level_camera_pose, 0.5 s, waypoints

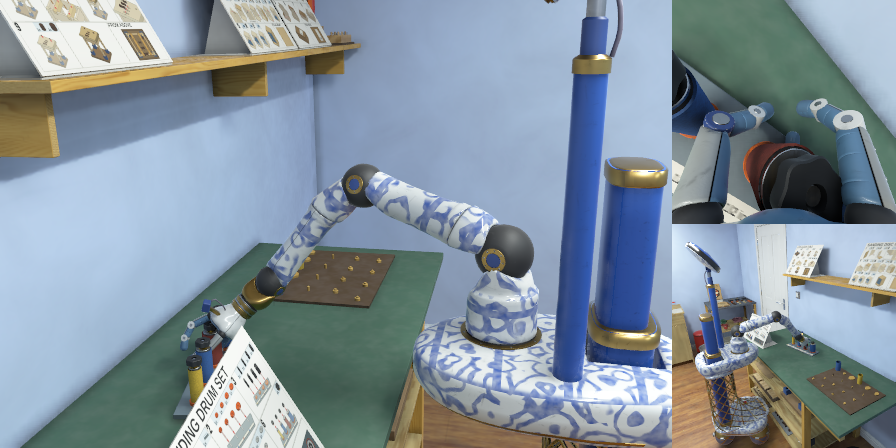R -357 723 1420, -75 63 -18, -21 4 98, 35, tips 0 -22 147, 22 12 147, -19 24 147. Base. Camera 772, -1 28 96, 100 3 0
R411681605425563482479504598035t500500500i500500500m500500500 B500500500

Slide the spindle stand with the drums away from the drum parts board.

R421679596425564484482503598019t500505498i493497497m504483497 B501500501
